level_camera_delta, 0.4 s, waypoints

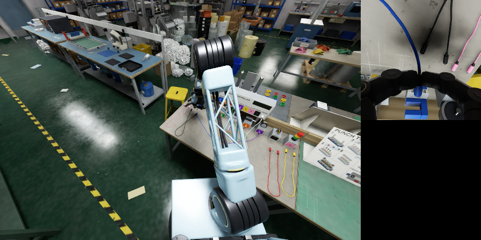R 160 762 809, 7 96 26, -89 -6 45, 0, tips 0 -14 157, 30 106 170, 0 8 160, -30 109 169. Base. Camera 901, 0 76 65, 100 0 0

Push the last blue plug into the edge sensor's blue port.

R502565540500502499500t500502499i500503498m500495497r500500499
